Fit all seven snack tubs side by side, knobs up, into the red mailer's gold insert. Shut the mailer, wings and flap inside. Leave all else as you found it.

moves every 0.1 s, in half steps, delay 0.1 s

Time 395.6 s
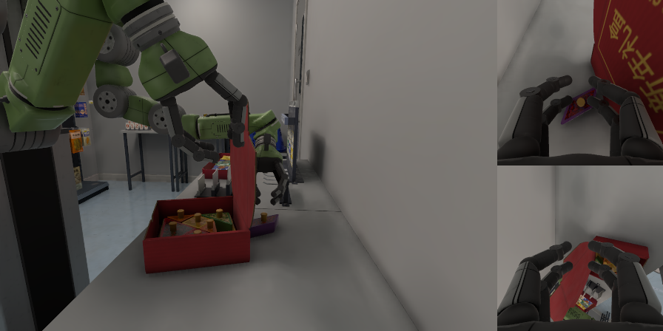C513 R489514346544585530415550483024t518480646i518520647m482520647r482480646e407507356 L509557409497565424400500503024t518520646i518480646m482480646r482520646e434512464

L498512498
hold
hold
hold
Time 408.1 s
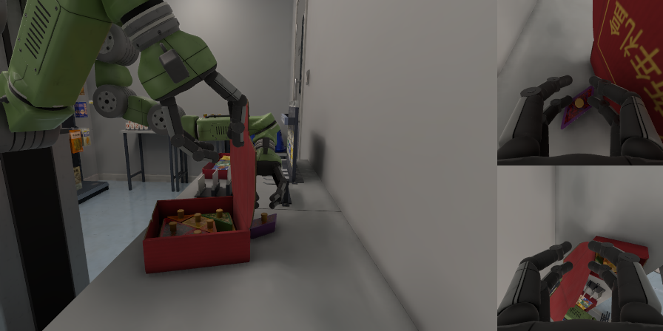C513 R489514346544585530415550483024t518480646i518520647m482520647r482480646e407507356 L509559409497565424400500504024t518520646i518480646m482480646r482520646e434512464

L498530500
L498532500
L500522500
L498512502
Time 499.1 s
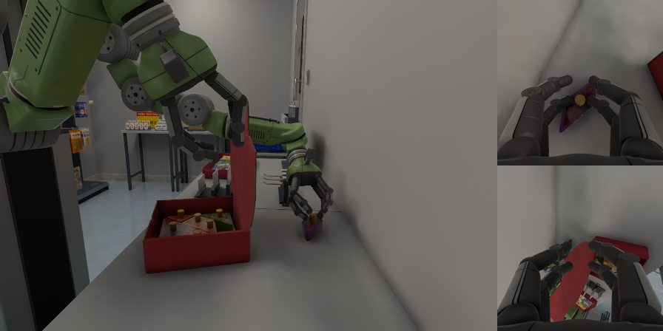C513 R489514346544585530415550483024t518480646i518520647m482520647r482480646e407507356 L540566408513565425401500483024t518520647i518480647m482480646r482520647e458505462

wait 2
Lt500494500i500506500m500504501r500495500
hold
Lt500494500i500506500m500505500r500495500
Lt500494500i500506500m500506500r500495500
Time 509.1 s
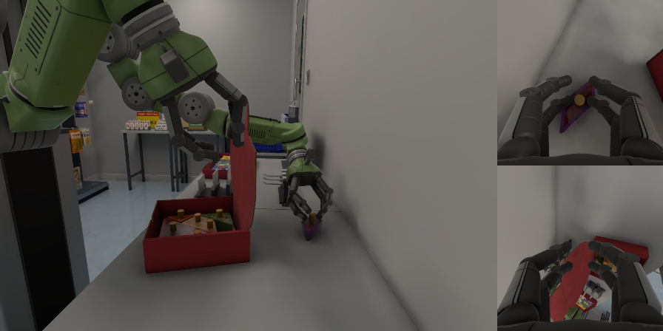C513 R490514346544585530415550483024t518480646i518520647m482520647r482480646e407507356 L540567408512566426401500484025t518520646i518480646m482480646r482520646e458504462

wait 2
Lt500498500i500502500m500502500r500498500
Lt500496500i500504500m500504500r500495500
Lm500504500
Lt500496500i500504500m500504500r500495500
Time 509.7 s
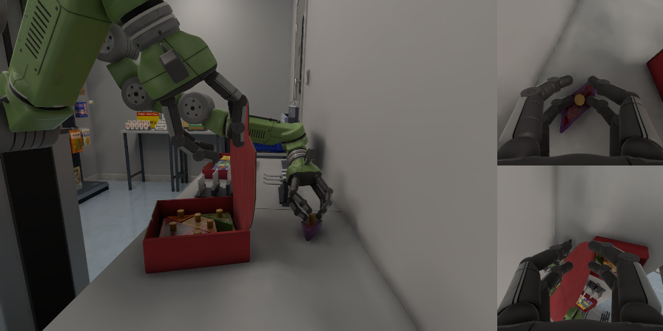C513 R489514346544585530415550483024t518480646i518520647m482520647r482480646e407507356 L540567408512566426401500484022t518518646i518481646m482481646r482518646e458504462

Lt500496500i500504500m500504500r500495500
Lm500505500r500495500
Lt500496501i500504501m500499500r500500499
Lt500496501i500504501m500499500r500501500
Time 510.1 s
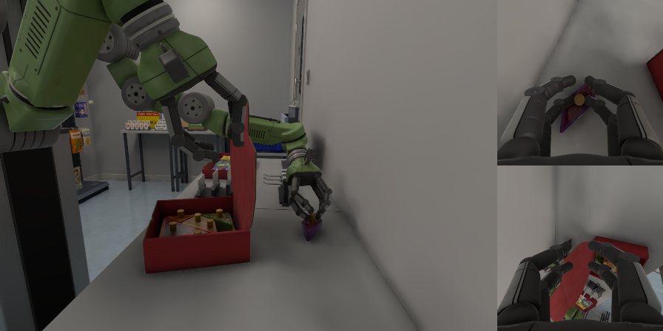C513 R489514346544585530415550483024t518480646i518520647m482520647r482480646e407507356 L540566408512566426401500484012t518514646i518486646m482485647r482514647e458504462

Lt500496500i500504500
Lt500494500i500506500
Lt500494500i500506500
Li500505500
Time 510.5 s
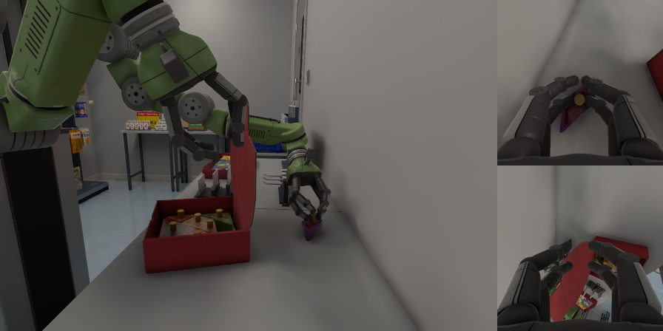C513 R489514346544585530415550483024t518480646i518520647m482520647r482480646e407507356 L540567408512566426401500484001t518508647i518491647m482483647r482515647e458504462

L496496501t500498499i500504499m500505499r500495499
L490482502t500496498i500507497m500509498r500491498
L478468502
L448466504500502500500
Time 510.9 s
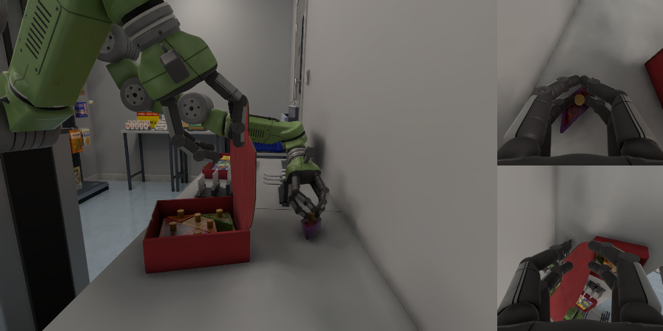C513 R490514346544585530415550483024t518480646i518520647m482520647r482480646e407507356 L539564408512566426401500484000t518506647i518493647m482485647r482514647e457504462

L418478508498504500500t500496498
L402496509498506500500
L406510509498506500500
L436526505
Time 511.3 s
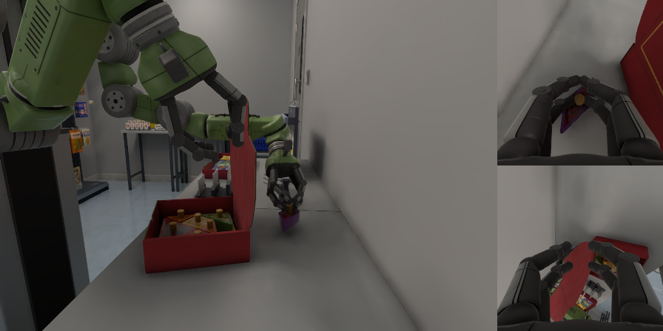C513 R489514346544585530415550483024t518480646i518520647m482520647r482480646e407507356 L523561410511566426401500486000t518505647i518493647m482486647r482514647e442509464

L466532503t500497498i500505497
L488522500500502500500
L496508501
hold
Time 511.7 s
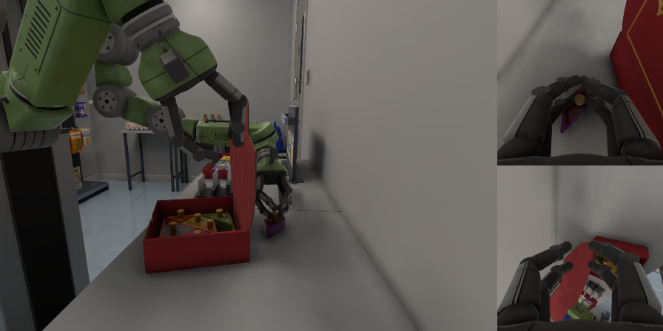C513 R490514346544585530415550483024t518480646i518520647m482520647r482480646e407507356 L516566410510566425401500487000t518506646i518493646m482486647r482513647e434513464

hold
hold
Li500504498
hold
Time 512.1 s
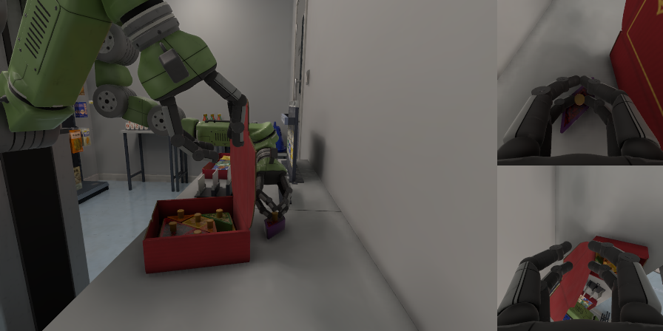C513 R489514346544585530415550483024t518480646i518520647m482520647r482480646e407507356 L516566410510566425401500487000t518506646i518493646m482486647r482513647e434513464

Lt500499499i500503499m500505498r500495498
Lt500506500i500496500m500501499r500499499
Lt500513500i500488500m500496499r500505499
Lt500514500i500486500m500495499r500506499
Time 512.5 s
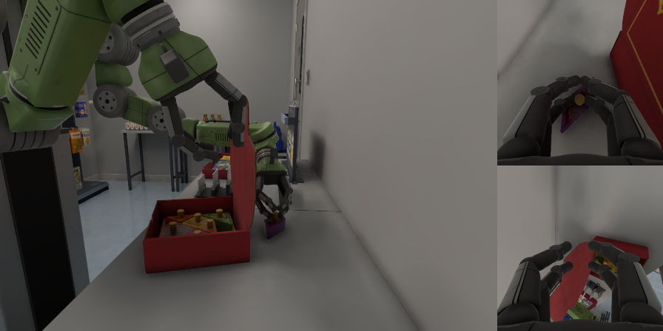C513 R489514346544585530415550483024t518480646i518520647m482520647r482480646e407507356 L516566410510566425401500487001t518509646i518492646m482485647r482514647e434513464

Li500489501m500495500r500506500
Lr500504500
Lm500499500
Lt500500501
L498492500t500499501i500501500
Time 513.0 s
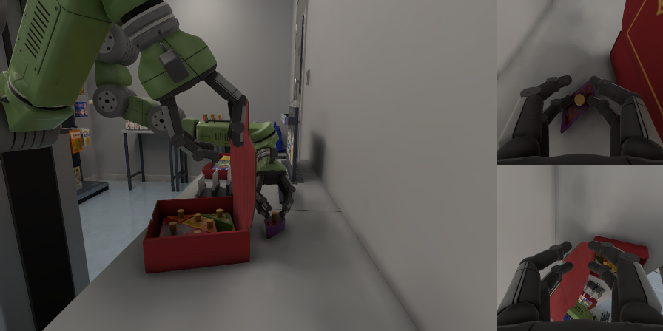C513 R489514346544585530415550483024t518480646i518520647m482520647r482480646e407507356 L516566410510566425401500487026t518521646i518479647m482480647r482520647e434513464

L498478500
L495464505r500499500
L491456516
L493462514498500500500
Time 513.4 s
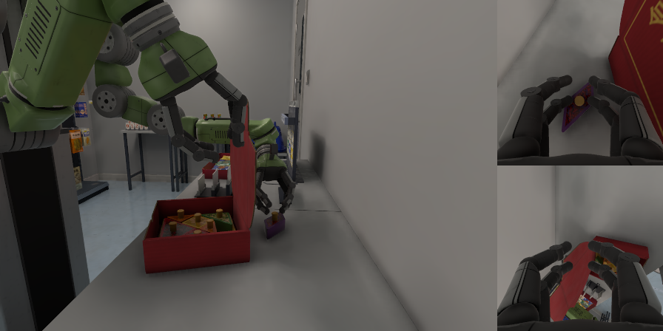C513 R489514346544585530415550483024t518480646i518520647m482520647r482480646e407507356 L516564410510566425401500487024t518520647i518480647m482480646r482521647e433512465

L500476500496496501500
L506494491496494501500
L504510489500496500500
L501514494504498501500
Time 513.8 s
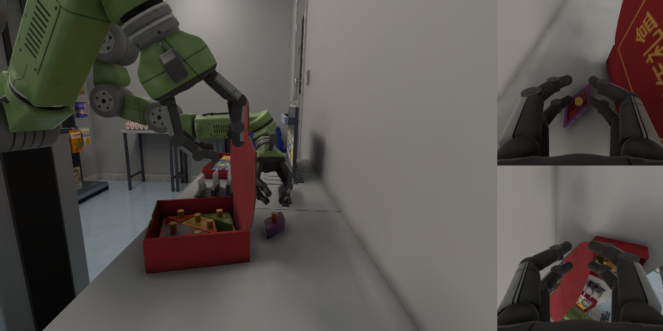C513 R489514346544585530415550483024t518480646i518520647m482520647r482480646e407507356 L516557411512564424401500485024t518520647i518480647m482480646r482520646e432511465

hold
hold
hold
L498514500
